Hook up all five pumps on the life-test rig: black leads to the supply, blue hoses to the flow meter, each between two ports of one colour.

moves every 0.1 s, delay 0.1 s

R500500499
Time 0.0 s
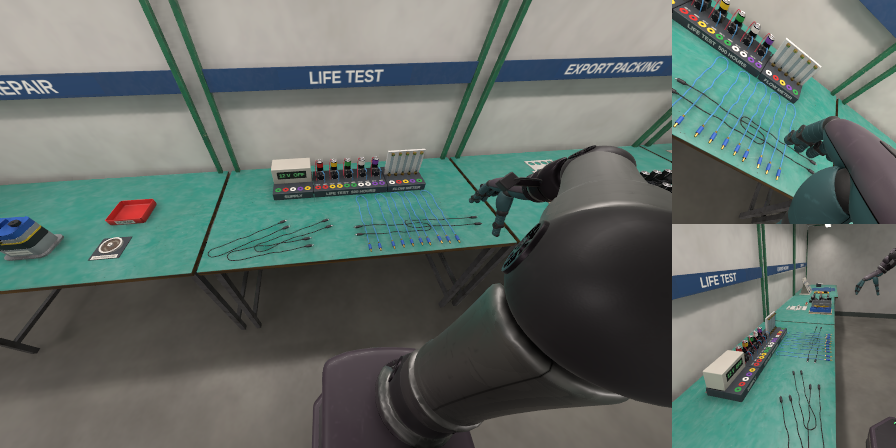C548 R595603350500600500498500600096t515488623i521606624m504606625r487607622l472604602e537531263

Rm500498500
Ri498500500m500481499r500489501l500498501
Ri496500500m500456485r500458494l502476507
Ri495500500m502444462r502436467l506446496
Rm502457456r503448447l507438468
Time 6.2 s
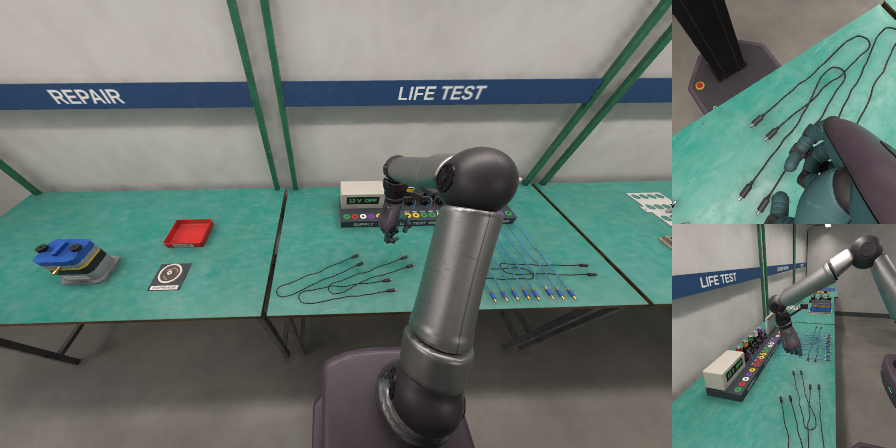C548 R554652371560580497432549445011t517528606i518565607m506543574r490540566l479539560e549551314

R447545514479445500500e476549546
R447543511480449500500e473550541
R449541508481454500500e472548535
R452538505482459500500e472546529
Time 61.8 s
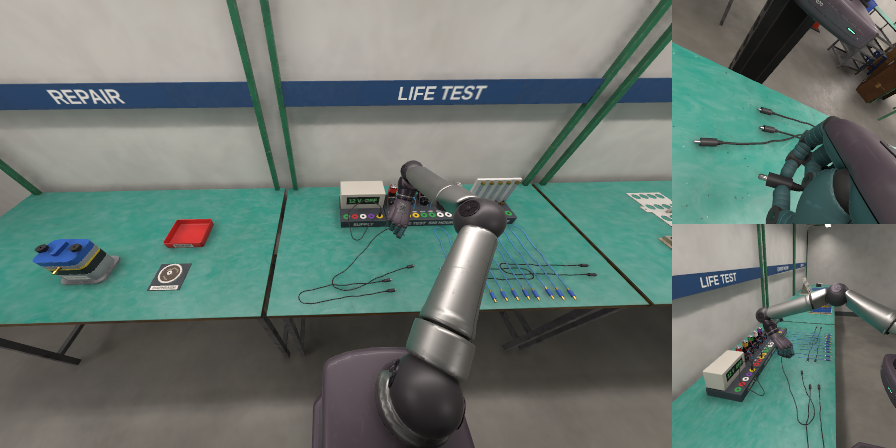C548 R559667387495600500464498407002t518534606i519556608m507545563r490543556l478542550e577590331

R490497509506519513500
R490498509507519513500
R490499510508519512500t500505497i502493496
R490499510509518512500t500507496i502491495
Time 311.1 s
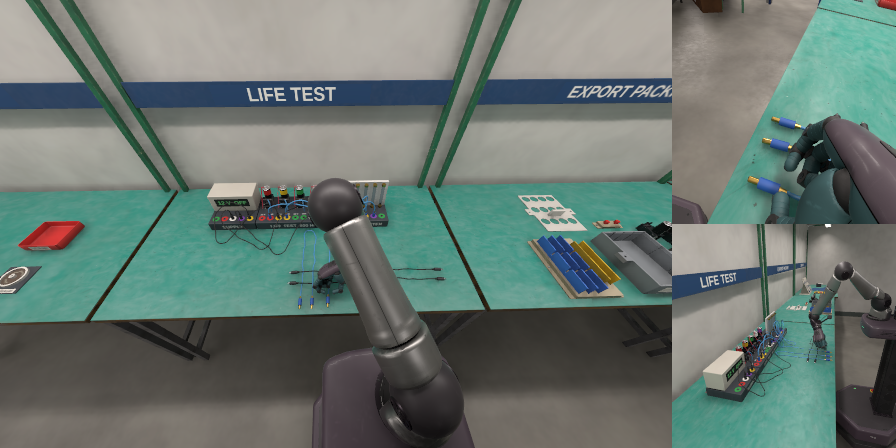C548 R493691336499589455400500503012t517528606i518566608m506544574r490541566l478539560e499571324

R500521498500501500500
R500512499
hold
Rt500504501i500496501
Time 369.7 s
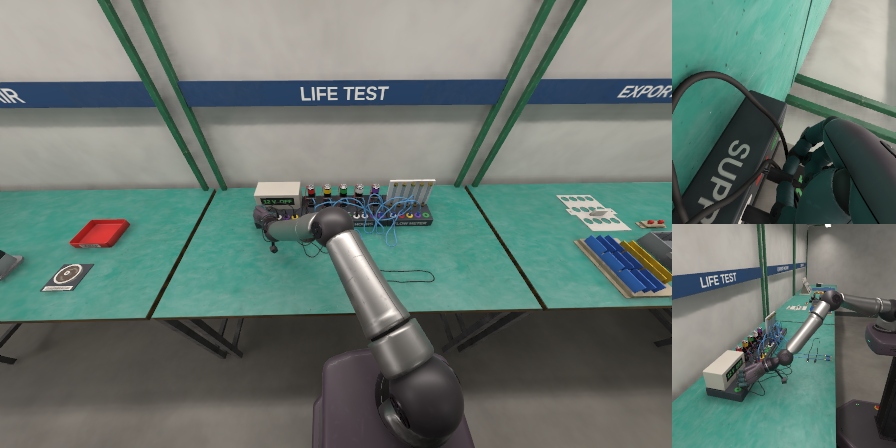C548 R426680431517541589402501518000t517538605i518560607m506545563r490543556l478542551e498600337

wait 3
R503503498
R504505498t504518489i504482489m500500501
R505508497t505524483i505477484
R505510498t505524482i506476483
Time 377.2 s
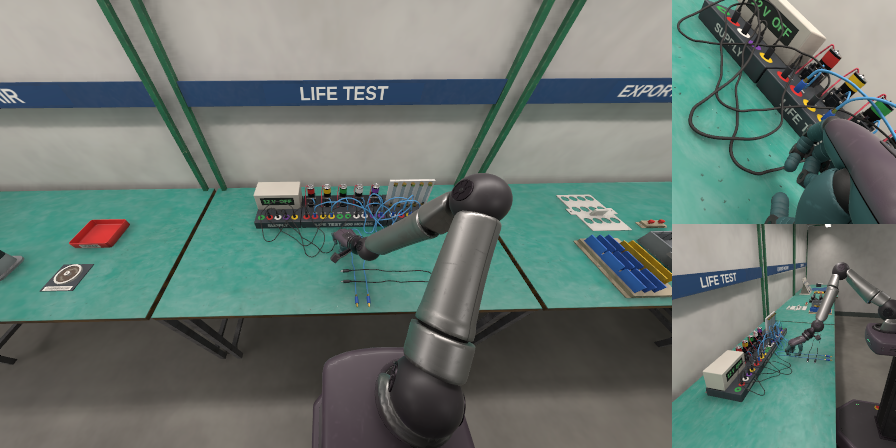C548 R504688384483597517459478588012t517528607i517566608m506543575r490540566l479539559e568571326

R530498464484517518500e538498473
R524497467486515516500e532498474
R519496471487513514500e526498477
R515496475489511511500e521497479
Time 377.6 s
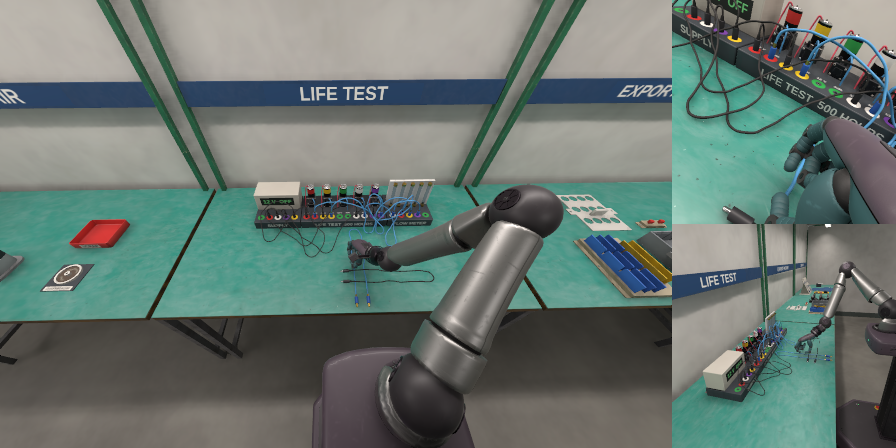C548 R514687371463593504483489598012t517528607i517566608m506543575r490540566l479539559e582570316

R511497481492509509500e516499484
R507498487495506506500
R504498492497503503500
hold
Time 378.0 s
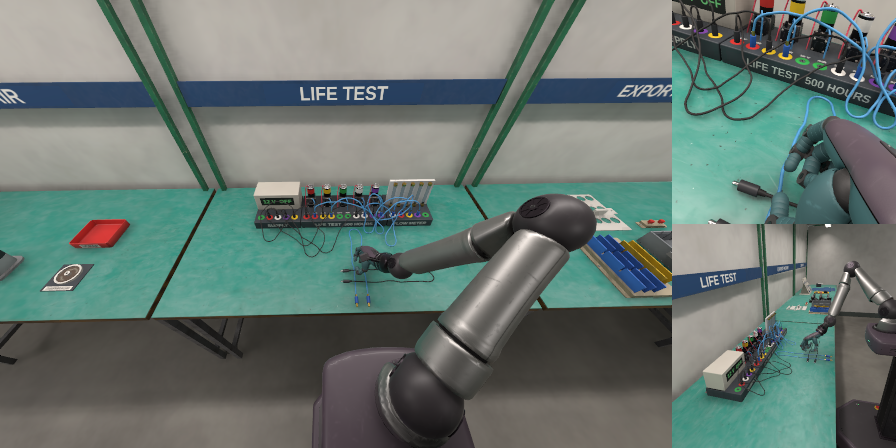C548 R518686364453588499496499600012t517528607i517566608m506543575r490540566l479539559e588569310

hold
R500500499
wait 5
R499500499
hold
hold
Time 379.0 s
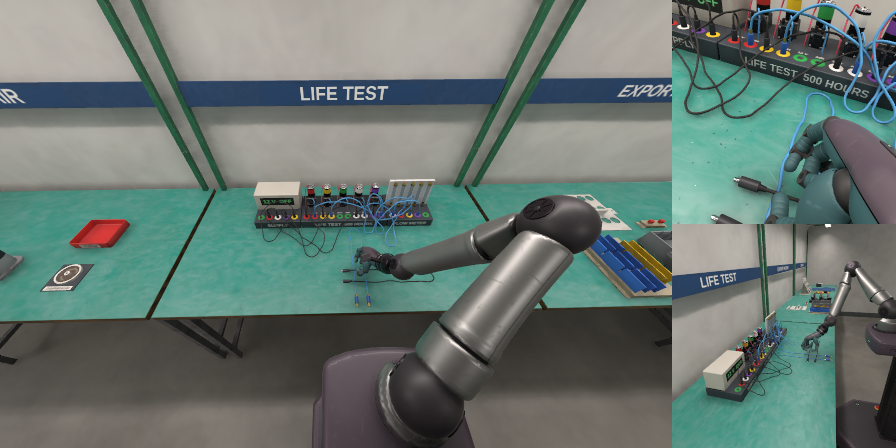C548 R518686363452588498496500600012t517528607i517566608m506543575r490540566l479539559e588569310

hold
R487505502
R476513504
R474523505500500501500
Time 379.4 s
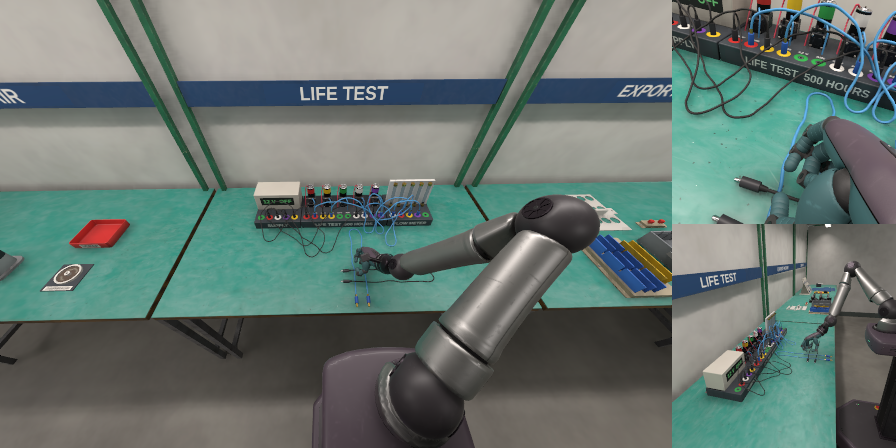C548 R517686363452588498497500600012t517528607i517566608m506543575r490540566l479539559e587569311

R482529503
R492528501
R497522499
R499513499
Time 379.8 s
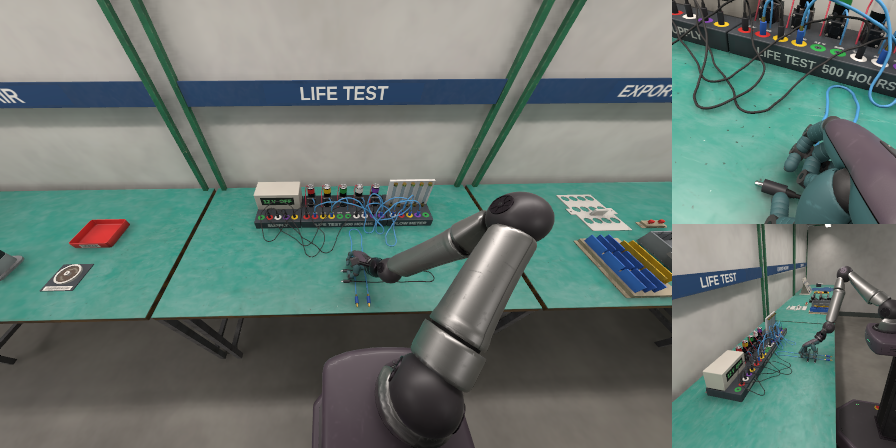C548 R510695365451587498496500600012t517528607i517566608m506543575r490540566l479539559e583577321

hold
Rt500504500i500495500
hold
hold
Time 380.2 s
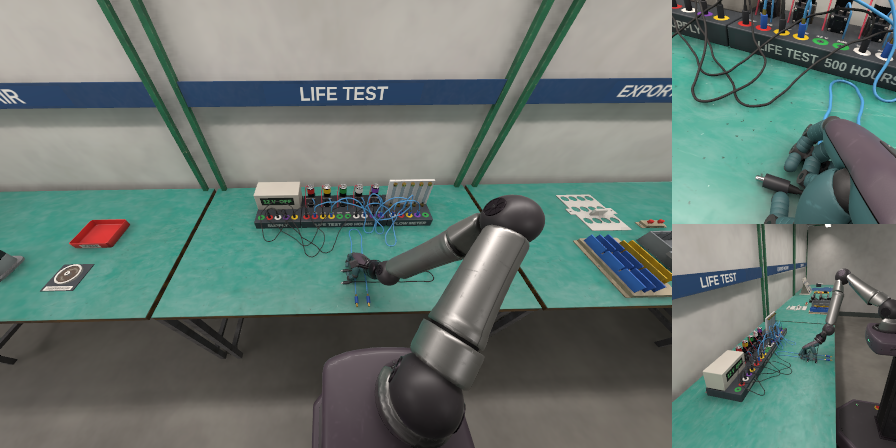C548 R510698365451587498496500600012t518528606i517565608m506543575r490540566l479539559e583580323

Rt500504500i501495500
hold
Ri500495500
Rt499498500i500495500
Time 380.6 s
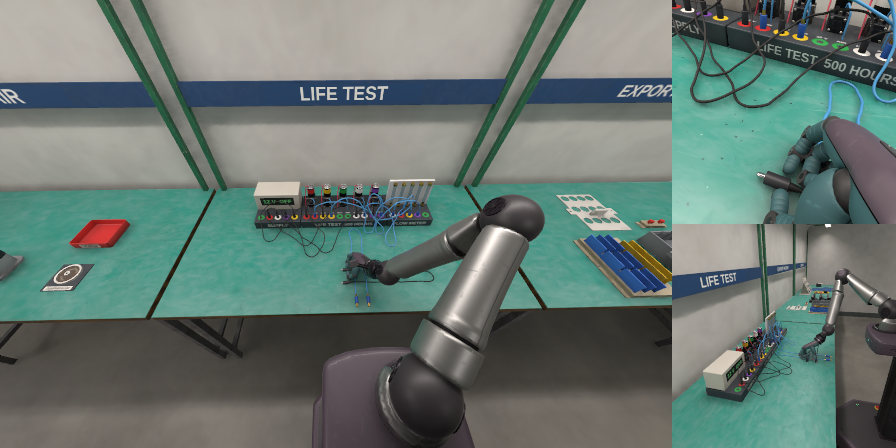C548 R510698365451587499496500600007t518531606i518562608m506543575r490540566l479539559e583580323

hold
hold
Ri500495501
hold
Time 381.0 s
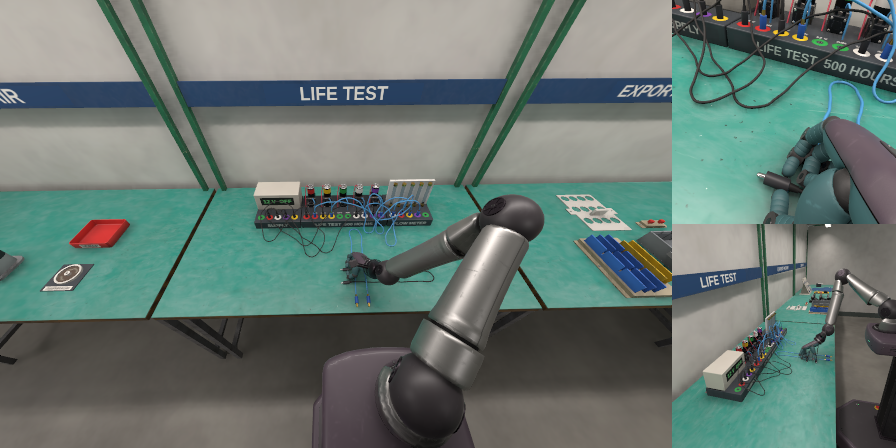C548 R510698365451587499497499600007t518529606i518559607m506543575r490540566l479539559e583580323

hold
R500504495499500500500i501495500
Ri501494500
hold
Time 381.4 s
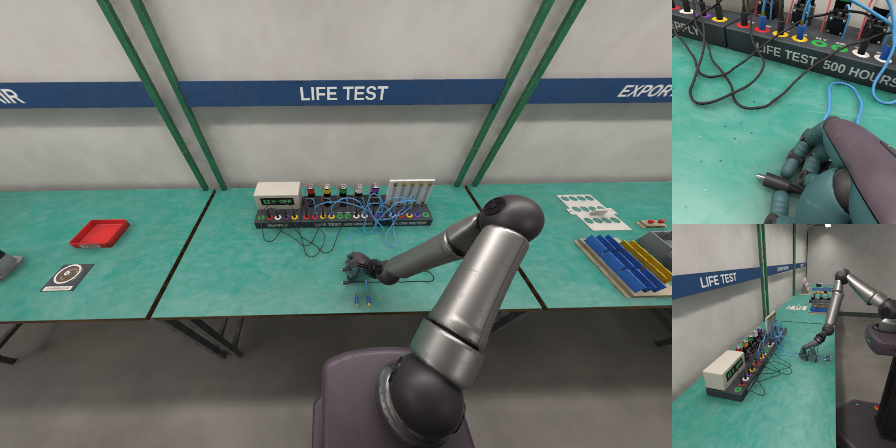C548 R510697366451587499497499600007t518529606i518558608m506543575r490540566l479539559e583580323

Ri500495500
Rt499502500i500497499m500500499
Rt500508497i501492495m500500497r500500498l500501498
Rt501513495i503488492r500500497l501500497
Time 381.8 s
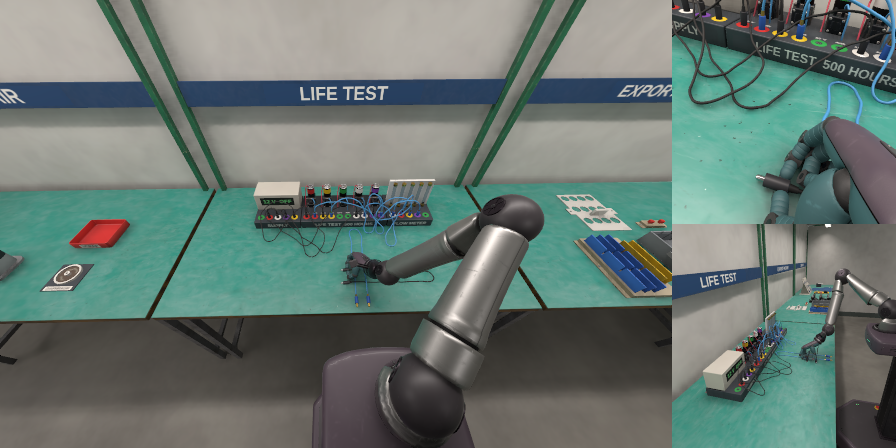C548 R510697366451587499497499600005t518529606i519555608m506543575r490540566l479539559e583580323

Rt501513494i503487492m500500497
Rt501512495i503486493m500500497r500500497l501500497
Rt501512494m500500497r500500497
Ri503485492m500500497l500500498
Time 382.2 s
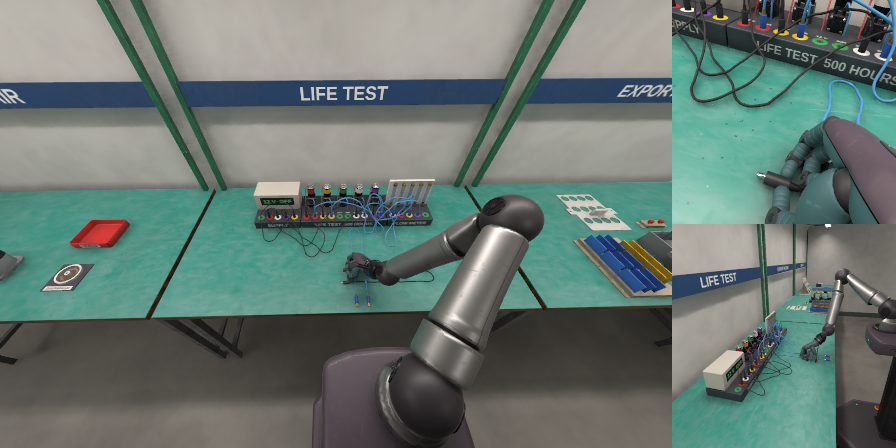C548 R510698365451587499497499600001t518533606i519555607m507544571r490540563l479539556e583580323

Rm500500497r500500497l500500498
hold
R499504498m500500497r500501497l500501498
R499503498
R499500498m500500497
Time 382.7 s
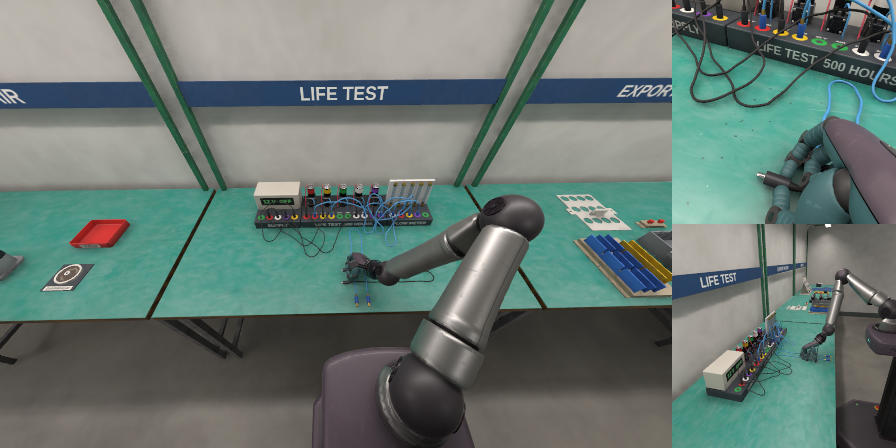C548 R510698365451587499497499600001t518534606i519555608m507544566r491540558l479540553e583580323

R499495498m500501498r499501498l500501499
R499488498
R499480499t501510494i503487492m500501499l500501499
R500475499t500506496i502490494m500501499r500501499l500501499
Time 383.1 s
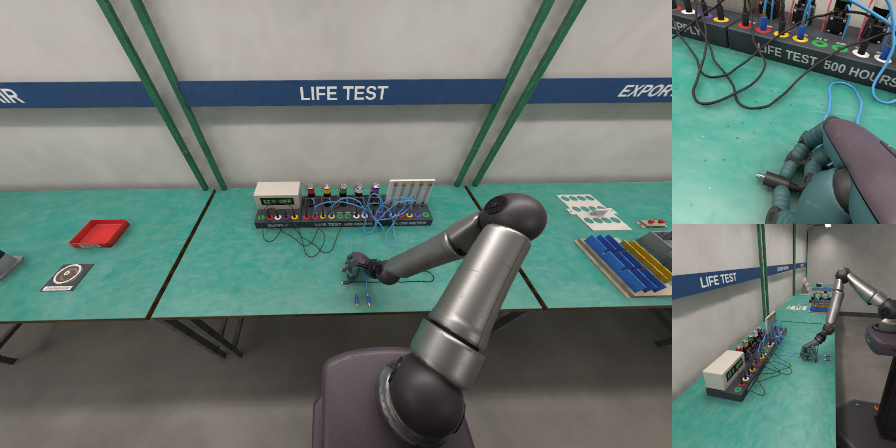C548 R510695364451587498497500600001t518534606i519555609m507545564r490541557l478541552e583578322

R500474499t500504497i502492495
R501481499r500502499
hold
hold
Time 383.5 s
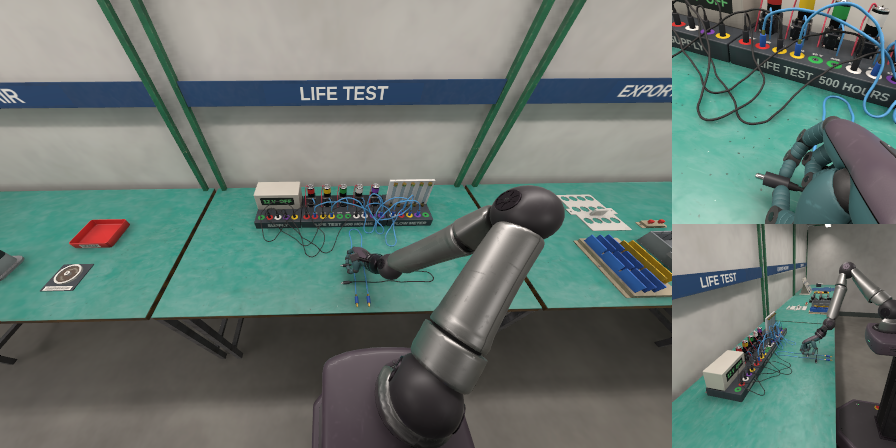C548 R510688365451587498497500600002t518534606i520555609m507545563r490543556l478542551e581570317

R500499499
hold
R502499500t500505497i501490495
R513497503500502500500t500507496i501489493
R527495507500505500500
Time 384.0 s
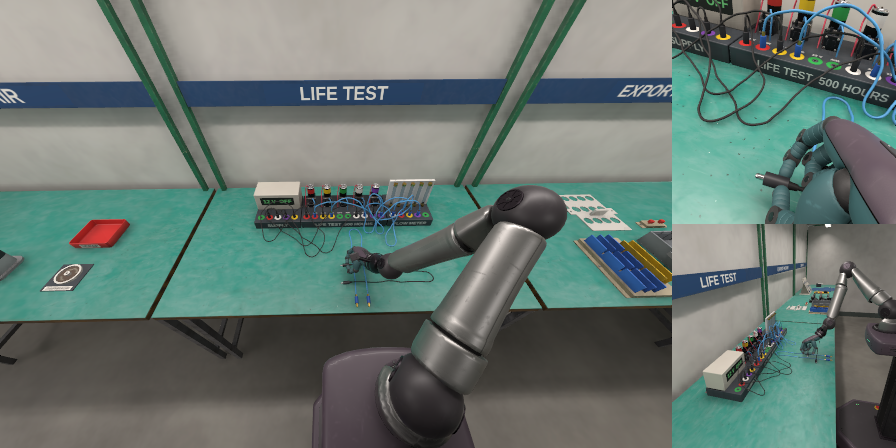C548 R510687365451587498497500600002t518534606i520555609m507545563r490543556l478542551e581570317

R543494510500507500500i500488493
R554494512500508500500
R561496512500509500500
R563499511501509500500
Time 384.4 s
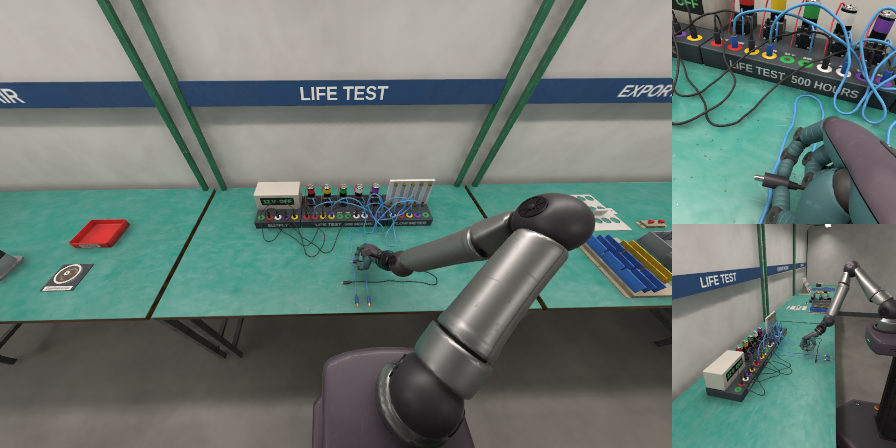C548 R523686368451587501504500600002t518534607i521555609m507545563r490543556l478542551e589569309

R562507508500510500500
R559515507500510500500
R546523504500509500500t502508495
R532527502500506500500
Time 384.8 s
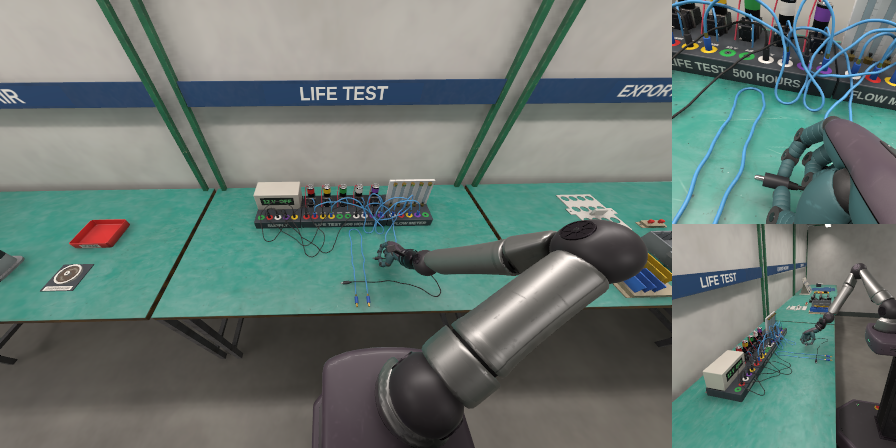C548 R544688372452587507515500599002t518534607i521555609m507545563r490543556l478542551e600574298

R517526501t502509495i500487492
R508521500t501506497i500490494
R502513499t500502499i499497498
Rt500499500i500501500
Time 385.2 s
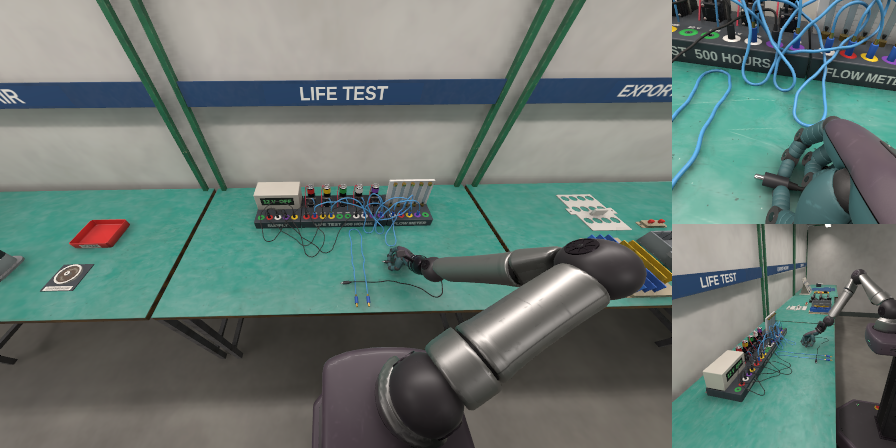C548 R553697372452587510520501598002t518533607i521555609m507545563r490543556l478542551e606583297

Rt500496500i500503500
Rt500494500i501505500
Rt498491501i499511500m500499505r500498504l500499504
Rt498491501i497512499m500498507l500499503
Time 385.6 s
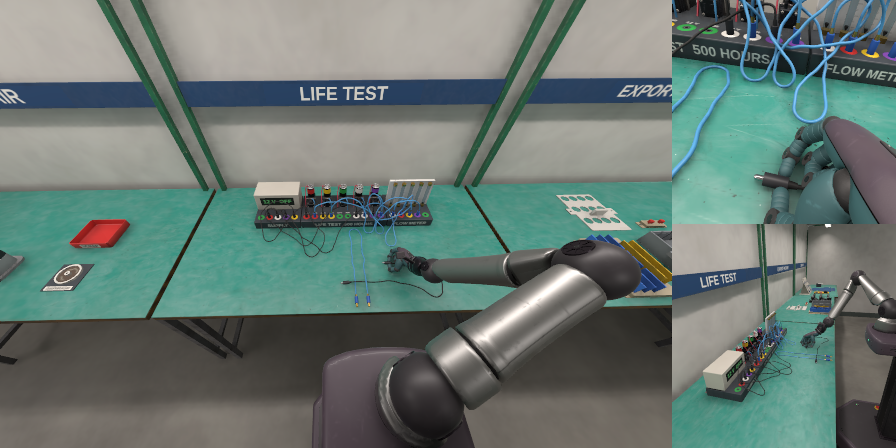C548 R553698373452587510520500598005t519531606i521557608m507545563r490543556l478542551e606584298

R499501499t498492501i497511499m500498507r500498507l501498506
Rt497493501i497507499m500500506r500500504l500500503
Rt498500500i498498499m500500505r500499506l501499505
R499499498t500510498i501488497m500500501r500500502l501500501
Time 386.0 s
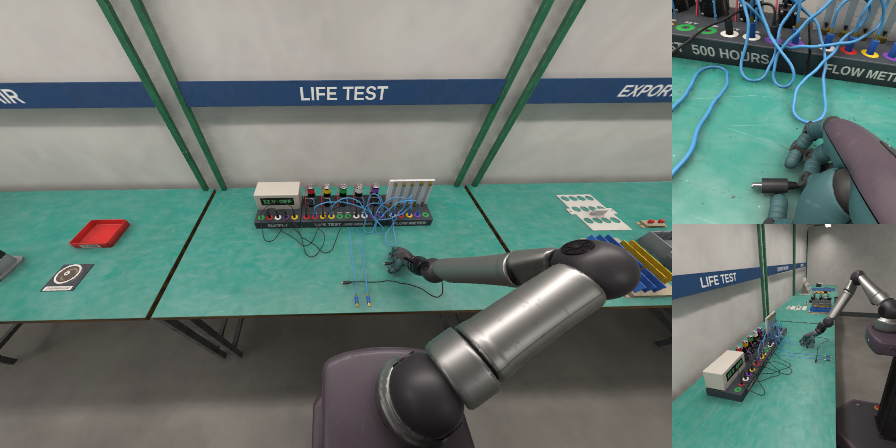C548 R553698373452587510521500598017t518525605i518569607m507543570r490541562l478540556e606584298

R501492497t501517495i503481493m500500497r500500498l501500499
R503483497t501519493i503482492r500500497
R508474495t501513495i502488495m500500497r500500497l500500498
R513471493t499490504i498512507m500499504r500499503l500499503
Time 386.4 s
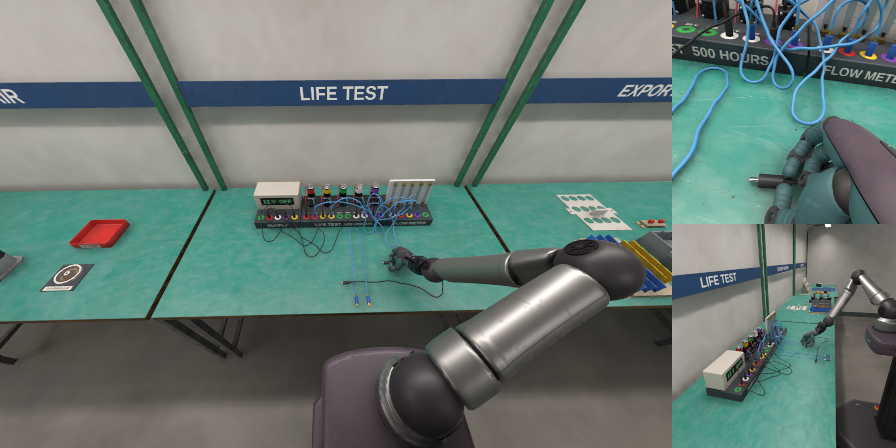C548 R553696372452587510520500598000t518538601i520553601m507544570r490541562l479540556e606582296

R517475492m499500505r500500504
R516481492t499489504r500500504
R511489495
Rt500498501
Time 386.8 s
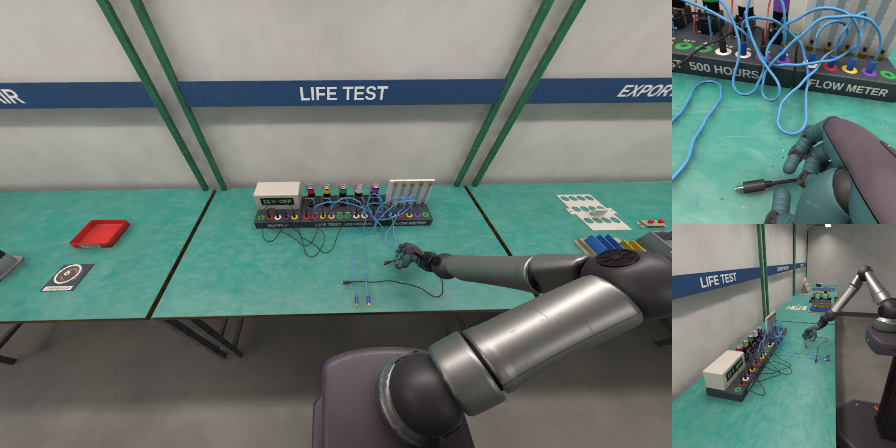C548 R559687370452587510521500598009t518530605i518564608m506543574r490540565l479539559e608577287

hold
hold
hold
R499500499501500499500
R499501501502499498500
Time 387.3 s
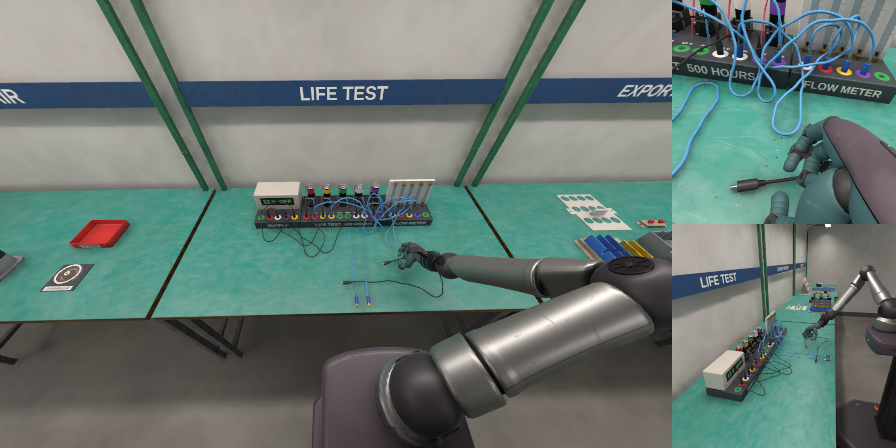C548 R560686370452587510520500598011t518528606i518565608m506544574r490540566l479539559e608577284

R499502505503498496500
R499502509505496494500e493497514
R497502512506494492500e490495519
R494502515509491491500e487495523
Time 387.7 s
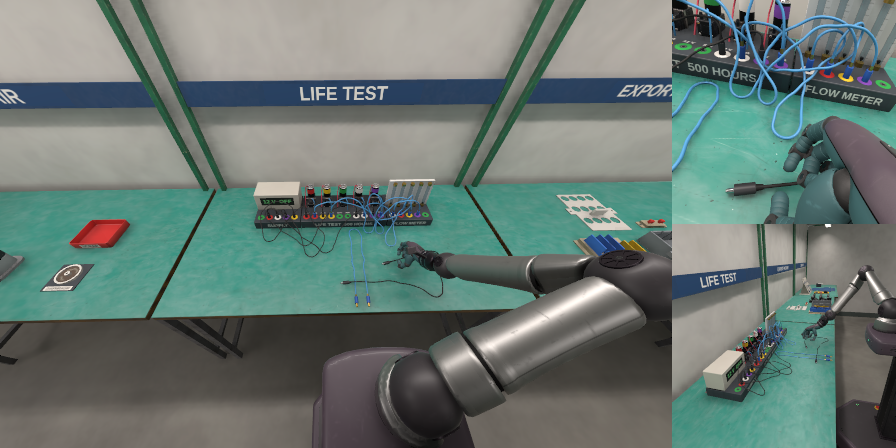C548 R560687372456589512517495598011t518528606i518565608m506544574r490540566l479539559e607576287

R490502517510488490500e484495527
R485500519512485490500e481495530
R479498520514482490500e477494533
R471496518515478491500e474494535
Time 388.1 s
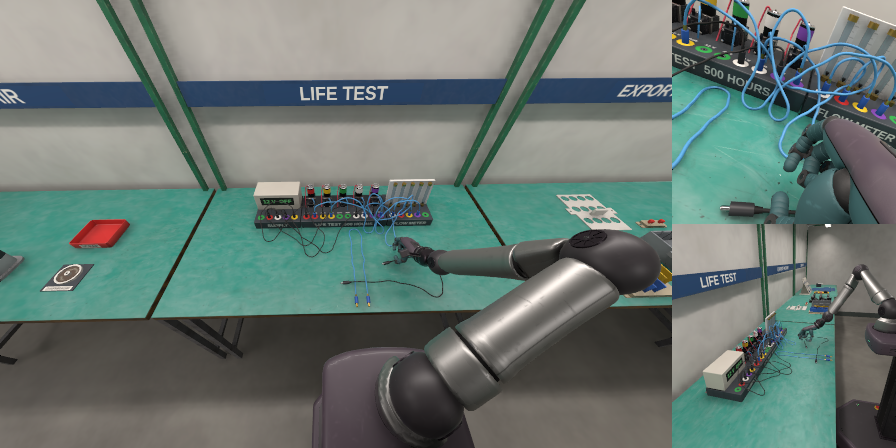C548 R557687378465592517501482598011t518528606i518565608m506544574r490540566l479539559e602575296

R463495514515474492500e470493536
R456494508514470494500e467493535
R451495500511467496500e463493534
R448497491508463497500e461494532
